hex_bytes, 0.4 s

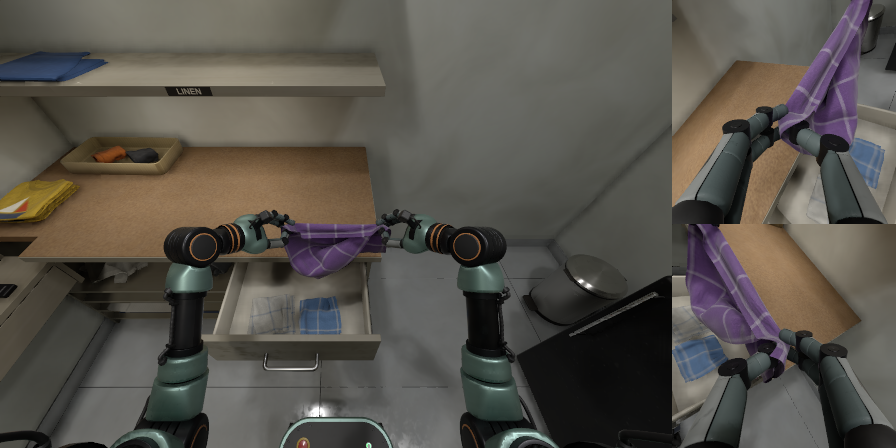R 118 478 421, -55 52 65, 48 -44 76, 0, tips 0 -5 146, 12 3 146, -12 6 148. L -122 479 420, 55 52 65, 48 44 -76, 0, tips 0 3 145, 12 -3 148, -12 0 145. Base. Head 0 48. Camera 1465, 0 74 67, 100 0 0

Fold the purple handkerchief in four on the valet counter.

8CE86E77582A7D97E0FFF8008008008008008008008008008CA79076E7C97F181FFFF800800800800800800800800800800800800800800
